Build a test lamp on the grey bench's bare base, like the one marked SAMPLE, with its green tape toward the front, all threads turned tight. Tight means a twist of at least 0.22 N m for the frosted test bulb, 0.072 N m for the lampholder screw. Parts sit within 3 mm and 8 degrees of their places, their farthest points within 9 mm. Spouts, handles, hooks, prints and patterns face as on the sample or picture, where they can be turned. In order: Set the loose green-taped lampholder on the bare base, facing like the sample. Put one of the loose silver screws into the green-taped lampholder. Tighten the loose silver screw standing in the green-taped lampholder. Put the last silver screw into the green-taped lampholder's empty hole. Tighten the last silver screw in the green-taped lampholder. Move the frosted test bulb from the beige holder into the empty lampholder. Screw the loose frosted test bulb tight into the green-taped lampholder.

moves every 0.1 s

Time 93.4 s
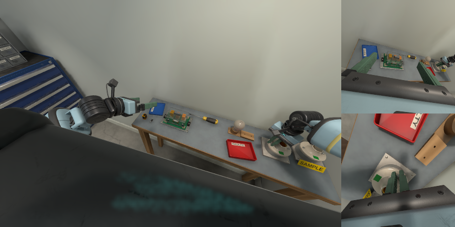C549 R639646325500600500457500590008e630565252 L472590349561544566579472445110e376591276

R499500501500530500500
R499500502500547500500
R500500502500555500500
R501500502500557500500
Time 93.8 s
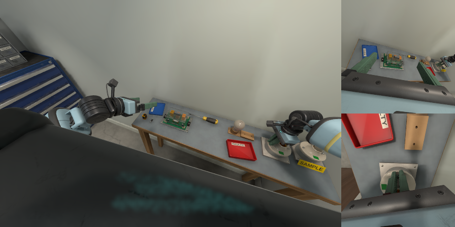C549 R639646325500600500523500597008e630566253 L472590349561544566579472445110e376591276

R502500502500558500500
R502500502500558499500e499498503
R502500501499558499500
R502500500499558500500
